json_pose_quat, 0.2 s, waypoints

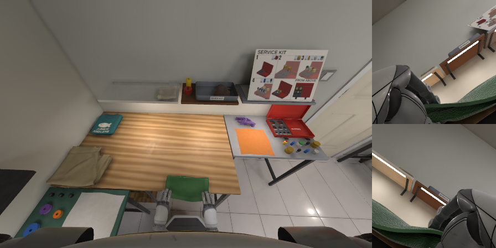R 304 -110 15, 90 2 -44, 44 1 90, 15, tips 15 31 134, 25 62 136, 6 62 135, -11 61 132. L 317 104 15, 89 -9 -44, -44 4 -90, 13, tips 16 -33 134, 25 -61 136, 7 -63 136, -11 -64 131. Base. Head 0 48. Camera 130 0 848, 67 0 -74, 0 -100 0
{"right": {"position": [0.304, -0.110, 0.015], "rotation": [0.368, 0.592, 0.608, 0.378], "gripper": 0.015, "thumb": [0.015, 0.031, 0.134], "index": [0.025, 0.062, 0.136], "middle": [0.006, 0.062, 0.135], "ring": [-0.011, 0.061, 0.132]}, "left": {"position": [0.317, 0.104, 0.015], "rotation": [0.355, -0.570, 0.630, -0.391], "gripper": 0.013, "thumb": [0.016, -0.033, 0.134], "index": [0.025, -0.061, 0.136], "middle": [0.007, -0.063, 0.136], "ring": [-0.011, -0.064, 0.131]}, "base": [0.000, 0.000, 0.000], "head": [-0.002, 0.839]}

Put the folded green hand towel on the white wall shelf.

{"right": {"position": [0.303, -0.110, 0.015], "rotation": [0.367, 0.593, 0.609, 0.377], "gripper": 0.000, "thumb": [0.016, 0.037, 0.134], "index": [0.025, 0.056, 0.136], "middle": [0.006, 0.057, 0.136], "ring": [-0.011, 0.055, 0.132]}, "left": {"position": [0.316, 0.104, 0.015], "gripper": 0.000, "thumb": [0.017, -0.038, 0.134], "index": [0.025, -0.053, 0.135], "middle": [0.007, -0.057, 0.135], "ring": [-0.011, -0.059, 0.131]}}
